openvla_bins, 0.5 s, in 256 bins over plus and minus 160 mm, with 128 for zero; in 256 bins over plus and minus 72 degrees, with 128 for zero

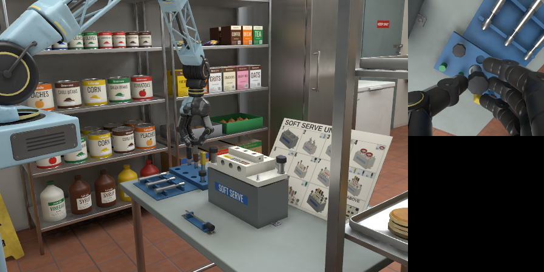R -33 15 1419, -2 96 26, -91 -12 41, 26, tips 0 -23 175, 30 17 176, 0 26 179, -30 17 176. Base. Camera 527, -3 -97 -23

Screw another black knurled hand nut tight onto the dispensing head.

170 89 33 128 123 127 19 128 128 128 128 128 128 128 128 128 128 128 128 128 128 128
